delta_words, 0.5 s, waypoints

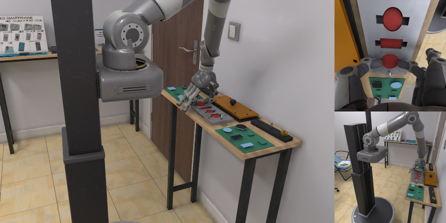R 179 556 1368, -7 99 11, -91 -1 -42, 36, tips 0 -32 159, 30 101 174, 0 28 160, -30 102 174. Base. Camera 1427, 1 40 91, 100 -3 0

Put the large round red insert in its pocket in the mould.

R up 4 open 3t500498500i500501500m500502500r500500499 B500500500
